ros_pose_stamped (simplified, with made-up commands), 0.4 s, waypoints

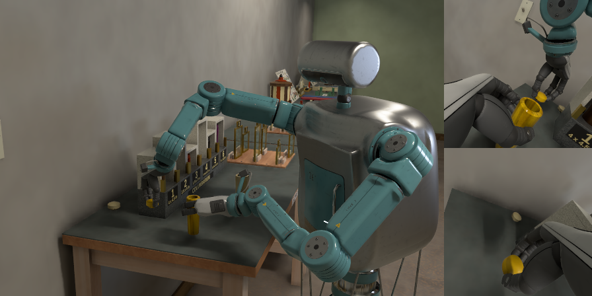R 576 -285 92, 0 0 -100, 20 -98 0, 31, tips 15 23 124, 22 69 125, 4 69 126. L 470 -187 95, 15 -92 -37, -99 -16 0, 35, tips 15 -22 124, 21 -72 125, 4 -71 125. Base. Camera 883 1066 612, -36 -90 -25, -93 37 1
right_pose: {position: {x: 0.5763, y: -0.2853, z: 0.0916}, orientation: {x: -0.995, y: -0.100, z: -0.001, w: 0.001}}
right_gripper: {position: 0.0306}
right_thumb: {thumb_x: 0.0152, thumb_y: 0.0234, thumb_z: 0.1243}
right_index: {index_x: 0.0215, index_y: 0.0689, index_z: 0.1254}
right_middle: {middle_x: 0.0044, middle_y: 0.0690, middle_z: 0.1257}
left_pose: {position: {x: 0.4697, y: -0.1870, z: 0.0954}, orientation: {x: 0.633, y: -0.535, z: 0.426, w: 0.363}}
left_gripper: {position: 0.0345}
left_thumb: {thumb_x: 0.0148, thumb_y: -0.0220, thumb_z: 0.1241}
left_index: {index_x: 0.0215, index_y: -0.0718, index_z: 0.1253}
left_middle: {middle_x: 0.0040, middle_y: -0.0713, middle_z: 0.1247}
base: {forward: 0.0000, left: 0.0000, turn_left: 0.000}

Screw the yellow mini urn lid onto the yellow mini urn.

right_pose: {position: {x: 0.5690, y: -0.2798, z: 0.1074}, orientation: {x: -0.967, y: -0.256, z: 0.000, w: -0.001}}
right_gripper: {position: 0.0161}
right_thumb: {thumb_x: 0.0162, thumb_y: 0.0379, thumb_z: 0.1209}
right_index: {index_x: 0.0203, index_y: 0.0589, index_z: 0.1232}
right_middle: {middle_x: 0.0047, middle_y: 0.0630, middle_z: 0.1240}
left_pose: {position: {x: 0.4703, y: -0.1865, z: 0.0954}, orientation: {x: 0.621, y: -0.548, z: 0.419, w: 0.372}}
left_gripper: {position: 0.0196}
left_thumb: {thumb_x: 0.0162, thumb_y: -0.0368, thumb_z: 0.1206}
left_index: {index_x: 0.0207, index_y: -0.0617, index_z: 0.1232}
left_middle: {middle_x: 0.0041, middle_y: -0.0667, middle_z: 0.1232}
